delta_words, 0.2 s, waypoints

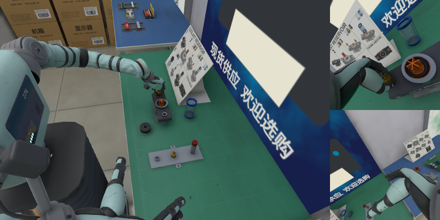R -14 272 108, 27 48 83, 82 33 -46, 81, tips 13 -10 103, 18 89 104, 3 90 105. L -15 714 780, -1 100 0, -87 -1 -50, 16, tips 14 -26 104, 20 -54 105, 5 -54 104. Base. Camera 801, 2 74 67, 100 -3 0

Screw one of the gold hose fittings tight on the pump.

R right 1 away 1 tipaway 0 L down 1 away 1 tipnear 1 cw 26 close 15t500486496i499506499m500506498 B500500500
